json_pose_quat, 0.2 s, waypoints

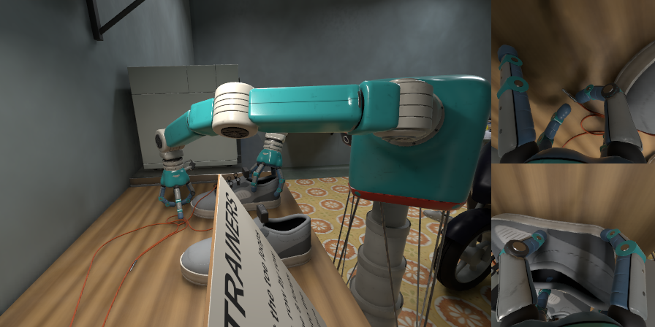R 370 172 54, 9 39 -92, -99 16 -3, 91, tips 0 -57 123, 59 0 123, 0 48 123, -54 0 123. L 607 306 11, 0 1 -100, -69 -72 -1, 15, tips 0 14 111, 92 0 112, 0 -14 112, -90 0 114. Base. Camera 100 817 364, 43 -85 -30, -89 -45 -3
{"right": {"position": [0.370, 0.172, 0.054], "rotation": [0.165, -0.636, 0.744, 0.121], "gripper": 0.091, "thumb": [0.000, -0.057, 0.123], "index": [0.059, 0.000, 0.123], "middle": [0.000, 0.048, 0.123], "ring": [-0.054, 0.000, 0.123]}, "left": {"position": [0.607, 0.306, 0.011], "rotation": [0.005, -0.929, 0.371, 0.002], "gripper": 0.015, "thumb": [0.000, 0.014, 0.111], "index": [0.092, 0.000, 0.112], "middle": [0.000, -0.014, 0.112], "ring": [-0.090, 0.000, 0.114]}, "base": [0.000, 0.000, 0.000]}

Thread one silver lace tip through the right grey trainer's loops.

{"right": {"position": [0.370, 0.173, 0.053], "rotation": [0.164, -0.633, 0.746, 0.124], "gripper": 0.077, "thumb": [0.000, -0.020, 0.118], "index": [0.012, -0.011, 0.114], "middle": [-0.002, 0.011, 0.113], "ring": [-0.006, -0.010, 0.110]}, "left": {"position": [0.597, 0.316, 0.001], "rotation": [0.005, -0.930, 0.368, 0.001], "thumb": [0.000, 0.014, 0.112], "index": [0.096, 0.000, 0.108], "ring": [-0.093, 0.000, 0.111]}, "base": [0.000, 0.000, -0.001]}
